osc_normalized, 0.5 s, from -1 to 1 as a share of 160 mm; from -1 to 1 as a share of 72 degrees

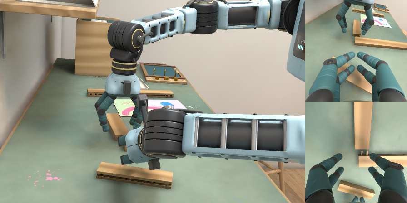R 576 -36 61, 0 0 -100, -99 -17 0, 61, tips 19 -39 131, 19 39 131, -19 39 131, -19 -39 131. L 544 116 65, 6 -84 -54, -98 -16 14, 4, tips 19 10 131, 19 -10 131, -19 -10 131, -19 10 132. Base. Camera 640 787 396, -16 -94 -31, -99 14 10

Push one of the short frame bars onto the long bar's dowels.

[0.001, -0.021, -0.005, 0.003, 0.000, 0.000, -0.11, 0.000, 0.000, 0.000, 0.000, 0.000, 0.000, 0.000, 0.000, 0.000, 0.000, 0.000, 0.000, 0.000, -0.020, 0.003, 0.002, 0.000, 0.000, 0.92, 0.000, 0.000, 0.000, 0.000, 0.000, 0.000, 0.000, 0.000, 0.000, 0.000, 0.000, 0.000, -0.013, -0.540, 0.001]
